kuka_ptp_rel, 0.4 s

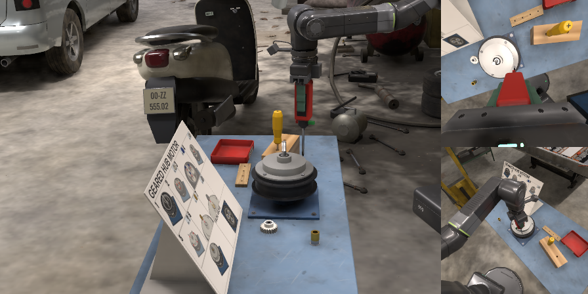R joints 7 23 68 0 89 31, 530 -120 275, 0 0 -100, -61 -79 0, 42. Torso joints 412. Base. Camera 1152 1338 806, -24 -89 -38, -96 27 -4

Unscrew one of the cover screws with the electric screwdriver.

PTP_REL {A1 0.13, A2 -0.03, A3 0.17, A4 0.00, A5 -0.14, A6 -0.13}
GRIP(31.8)
